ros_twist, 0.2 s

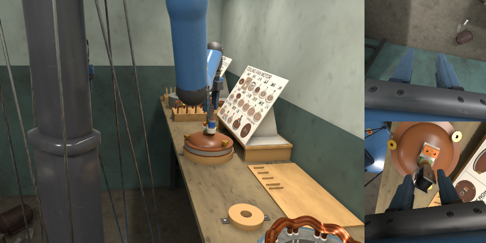R 508 -106 199, 0 0 -100, 96 -28 0, 43. L 349 456 219, 19 18 -97, -67 74 1, 40. Base. Camera -520 -591 515, 81 49 -32, 52 -85 2

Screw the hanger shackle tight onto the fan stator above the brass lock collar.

right_twist: {linear: {x: -0.001, y: 0.002, z: 0.001}, angular: {x: 0.00, y: 0.00, z: 2.16}}
right_gripper: {position: 0.043}
left_twist: {linear: {x: 0.000, y: 0.000, z: 0.000}, angular: {x: 0.00, y: 0.00, z: 0.00}}
left_gripper: {position: 0.040}
cmd_vel: {linear: {x: 0.000, y: 0.000}, angular: {z: 0.00}}
